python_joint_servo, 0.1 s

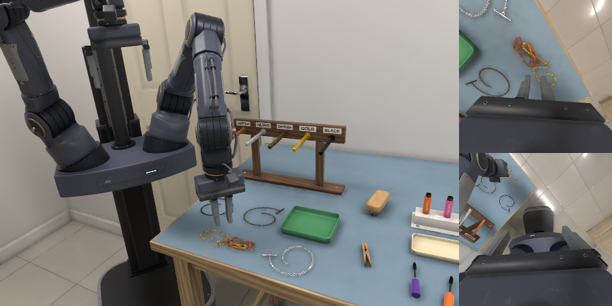R joints -40 26 10 73 -17 97 49, 377 18 397, 0 0 -100, 0 -100 0, 110. L joints -6 51 -4 83 -22 50 14, 550 172 55, 0 0 -100, -8 -100 0, 20. Torso joints 517. Camera 1225 -45 512, -87 32 -37, 38 92 -8
right.servo_j([-0.692, 0.448, 0.171, 1.282, -0.302, 1.685, 0.862])
right.gripper.move(0.110)
left.servo_j([-0.104, 0.883, -0.065, 1.444, -0.393, 0.870, 0.244])
left.gripper.move(0.020)
torso.move(0.517)

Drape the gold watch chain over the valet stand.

left.servo_j([-0.101, 0.891, -0.067, 1.447, -0.394, 0.859, 0.244])
